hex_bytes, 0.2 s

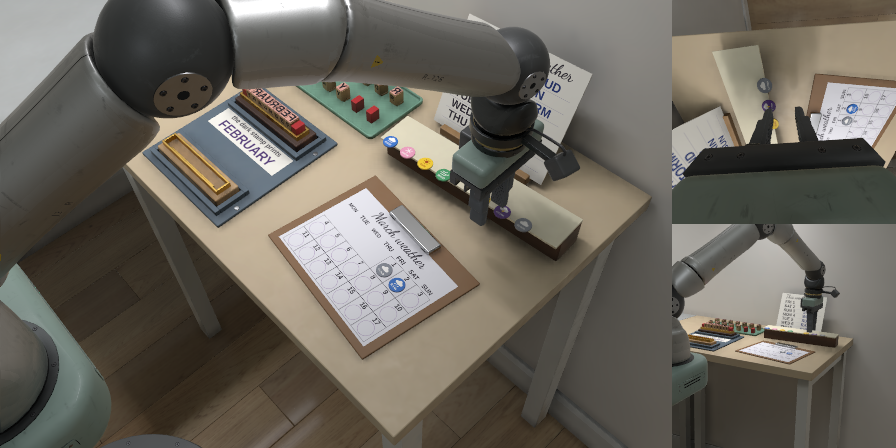R 136 693 558, -1 100 0, -73 -1 -68, 31. Camera 1548, -7 79 61, 100 9 0

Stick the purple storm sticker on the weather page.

84471082A8028027B7B7D
